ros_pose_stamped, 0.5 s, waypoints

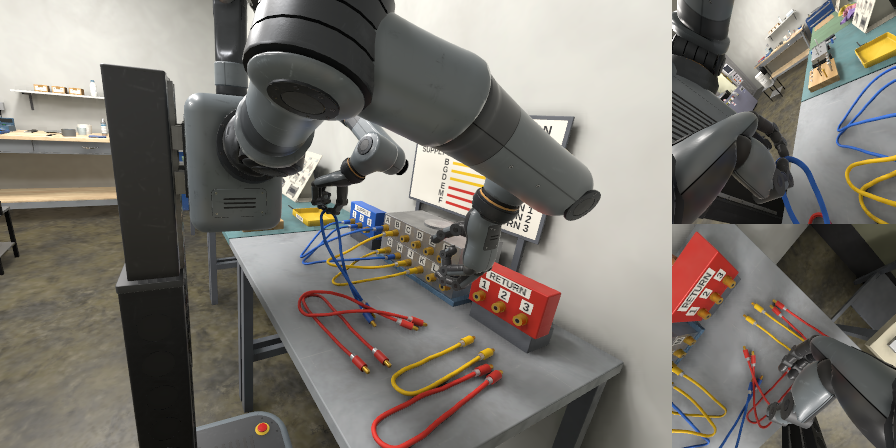R 383 -314 1057, -12 86 -50, 6 -49 -87, 47, tips 17 15 124, 26 79 125, 6 79 125, -13 41 66. L 286 29 1043, -8 12 -99, 57 -81 -14, 0, tips 18 -39 107, 25 -55 109, 6 -45 63, -14 -43 56. Base. Camera -32 -742 1279, 40 87 -30, 92 -39 8
right_pose: {position: {x: 0.3827, y: -0.3137, z: 1.0570}, orientation: {x: -0.864, y: -0.058, z: 0.036, w: 0.499}}
right_gripper: {position: 0.0474}
right_thumb: {thumb_x: 0.0168, thumb_y: 0.0149, thumb_z: 0.1238}
right_index: {index_x: 0.0265, index_y: 0.0790, index_z: 0.1251}
right_middle: {middle_x: 0.0056, middle_y: 0.0787, middle_z: 0.1249}
right_ring: {ring_x: -0.0131, ring_y: 0.0405, ring_z: 0.0664}
left_pose: {position: {x: 0.2858, y: 0.0287, z: 1.0426}, orientation: {x: -0.951, y: -0.300, z: 0.022, w: 0.068}}
left_gripper: {position: 0.0000}
left_thumb: {thumb_x: 0.0184, thumb_y: -0.0389, thumb_z: 0.1072}
left_index: {index_x: 0.0246, index_y: -0.0548, index_z: 0.1089}
left_middle: {middle_x: 0.0056, middle_y: -0.0450, middle_z: 0.0633}
left_ring: {ring_x: -0.0135, ring_y: -0.0427, ring_z: 0.0563}
base: {forward: 0.0000, left: 0.0000, turn_left: 0.000}

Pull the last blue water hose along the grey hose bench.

right_pose: {position: {x: 0.3825, y: -0.3136, z: 1.0567}, orientation: {x: -0.864, y: -0.058, z: 0.036, w: 0.499}}
right_gripper: {position: 0.0476}
right_thumb: {thumb_x: 0.0168, thumb_y: 0.0148, thumb_z: 0.1238}
right_index: {index_x: 0.0261, index_y: 0.0791, index_z: 0.1251}
right_ring: {ring_x: -0.0133, ring_y: 0.0406, ring_z: 0.0659}
left_pose: {position: {x: 0.2860, y: 0.0287, z: 1.1399}, orientation: {x: -0.950, y: -0.300, z: 0.028, w: 0.083}}
left_thumb: {thumb_x: 0.0214, thumb_y: -0.0574, thumb_z: 0.0957}
left_index: {index_x: 0.0237, index_y: -0.0371, index_z: 0.0965}
left_middle: {middle_x: 0.0056, middle_y: -0.0447, middle_z: 0.0640}
left_ring: {ring_x: -0.0134, ring_y: -0.0425, ring_z: 0.0564}
base: {forward: -0.0001, left: 0.0000, turn_left: 0.000}
